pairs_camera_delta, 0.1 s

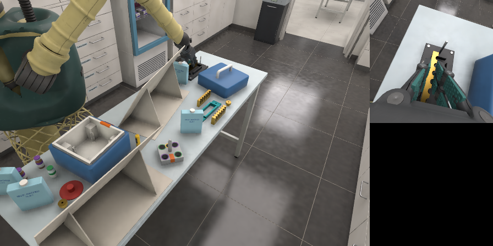R 46 -379 1494, 28 28 92, 83 42 -38, 14. Base. Camera 1589, 4 -74 -67

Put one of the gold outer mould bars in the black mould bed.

position x=-1 y=+1 z=+1 rotation rx=+0.4 ry=-0.2 rz=+0.2 grip=+16 | base forward=+0 left=+0 turn_left=+0.0
